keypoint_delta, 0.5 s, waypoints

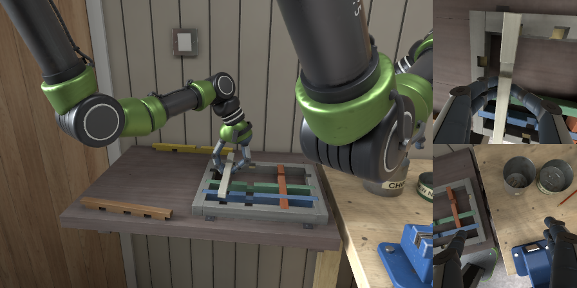R 367 252 670, 9 95 30, 95 1 -31, 126, tips 0 -75 146, 12 74 147, -12 74 147. L 32 411 833, -17 99 3, 98 17 -12, 13, tips 0 14 143, 12 -16 145, -12 -16 145. Base. Camera 464, 0 37 93, 100 1 0

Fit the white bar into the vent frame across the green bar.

R500500500 L503509500485497502511501499t500482492i500518493m500516494 B500500500
